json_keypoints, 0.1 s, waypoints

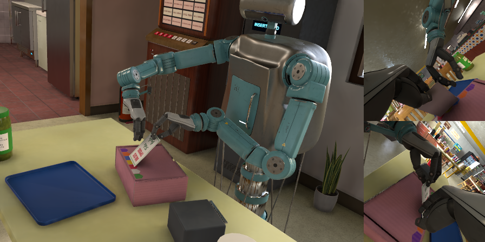R 517 -59 155, 0 0 -100, 1 100 0, 12, tips 15 33 124, 21 60 126, 4 60 125. L 475 21 185, 71 -3 -71, -70 6 -71, 0, tips 15 -41 124, 21 -52 125, 4 -51 125. Base. Camera 879 1112 667, -39 -86 -34, -92 38 10
{"right": {"points": [516.8, -58.6, 275.4, 516.8, -74.7, 155.4, 517.0, -42.7, 155.4], "thumb": [15.2, 33.2, 124.4], "index": [20.6, 60.3, 125.5], "middle": [4.4, 60.1, 125.0]}, "left": {"points": [389.6, 24.3, 269.7, 467.5, 21.3, 177.8, 481.6, 20.1, 192.0], "thumb": [15.4, -40.7, 123.8], "index": [21.0, -51.7, 125.2], "middle": [3.6, -51.1, 125.1]}, "base": [0.0, 0.0, 0.000]}

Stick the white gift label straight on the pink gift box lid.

{"right": {"points": [514.8, -59.3, 275.8, 516.2, -75.0, 155.8, 516.4, -42.8, 155.9], "thumb": [15.3, 33.0, 124.4], "index": [20.9, 61.2, 126.1]}, "left": {"points": [371.8, 21.4, 252.3, 449.8, 20.7, 160.6, 464.3, 20.6, 175.2], "thumb": [16.3, -50.8, 119.7], "index": [20.3, -43.7, 122.0], "middle": [4.6, -46.4, 122.5]}, "base": [0.2, -0.2, 0.000]}
